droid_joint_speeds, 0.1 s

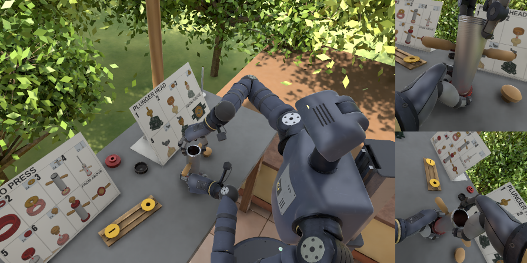R joints 68 68 -55 142 -117 88 -118, 418 -224 987, 1 0 -100, 100 10 1, 48, tips 15 15 124, 25 78 125, 6 77 126, -10 43 56, -22 42 51. L joints 42 5 -87 106 -17 -65 120, 412 -224 839, 18 -75 -64, -98 -6 -21, 65, tips 19 -14 125, 21 -98 125, 1 -91 130, -10 -40 67, -22 -39 59. Torso joints 637. Base. Camera 384 550 1858, 2 -71 -70, -100 -6 3

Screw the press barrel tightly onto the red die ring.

[0.44, -0.63, -0.48, -0.05, -0.18, 1.27, 1.70, 0.66, 0.000, 0.000, 0.000, 0.000, 0.000, 0.000, 0.000, 0.000, 0.000, 0.000, 0.000, 0.000, 0.000, 0.000, 0.000, 0.00, 0.00, 0.00, 0.01, 0.00, -0.01, -0.01, 0.48, 0.000, 0.000, 0.000, 0.000, 0.000, 0.000, 0.000, 0.000, 0.000, 0.000, 0.000, 0.000, 0.000, 0.000, 0.000, -0.003, 0.000, 0.000, 0.00]
